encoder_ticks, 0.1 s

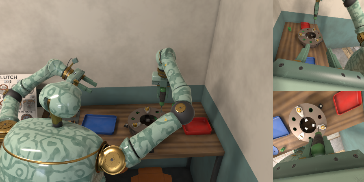R joints 150 49 -108 80 -119 140 -31, 541 -340 273, 0 0 -100, 15 -99 0, 29. L joints 100 38 -52 110 -84 71 142, 488 11 286, 1 -91 -42, -100 0 -1, 52. Torso joints 172. Base. Camera -514 -491 991, 81 22 -55, 27 -96 2
3750,2601,821,2961,690,3645,1693,29,3185,2486,1453,3298,1091,2858,3669,52,172,0,0,2048

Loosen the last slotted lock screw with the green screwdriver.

3726,2606,859,2964,651,3675,1987,19,3185,2486,1453,3298,1091,2858,3669,52,172,0,0,2048
